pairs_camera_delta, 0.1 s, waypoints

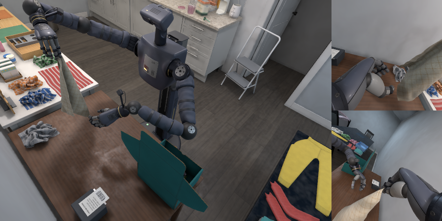R -486 -250 890, 11 86 49, 61 33 -72, 0, tips 14 43 125, 21 51 126, 5 48 126, -13 47 122, -28 49 110. L -375 22 1051, -79 -5 61, 53 -57 63, 42, tips 15 -18 124, 21 -75 126, 4 -75 125, -12 -75 122, -27 -78 109. Base. Camera 1057, 11 -70 -71

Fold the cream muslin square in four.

R: position x=+0 y=-15 z=+8 rotation rx=+0.0 ry=+0.3 rz=+0.2 thumb thumb_x=+3 thumb_y=+27 thumb_z=-11 index index_x=-1 index_y=-16 index_z=-6 middle middle_x=+0 middle_y=-7 middle_z=-4 ring ring_x=+0 ring_y=+0 ring_z=+0 little little_x=+0 little_y=+1 little_z=+0 | L: position x=-21 y=-11 z=+0 rotation rx=+0.1 ry=+0.1 rz=+0.5 grip=-1 thumb thumb_x=+0 thumb_y=+0 thumb_z=+0 index index_x=+0 index_y=+1 index_z=+0 middle middle_x=+0 middle_y=+0 middle_z=+0 ring ring_x=+0 ring_y=+0 ring_z=+0 little little_x=+0 little_y=+0 little_z=+0
